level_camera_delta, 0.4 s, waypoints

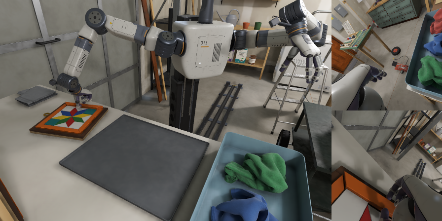R -460 576 984, -4 100 0, 18 0 98, 11, tips 18 29 107, 18 63 108, 7 45 64, -11 43 56, -22 41 51. L 489 249 695, 0 100 0, -38 0 93, 96, tips 15 12 123, 21 -106 124, 4 -106 125, -13 -107 122, -28 -104 102. Base. Camera 608, 1 52 86, 100 -3 0

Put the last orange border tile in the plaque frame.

R500501497500500500489t500512494i502487493m500500500r500500500l501500501 L500500500 B500500500
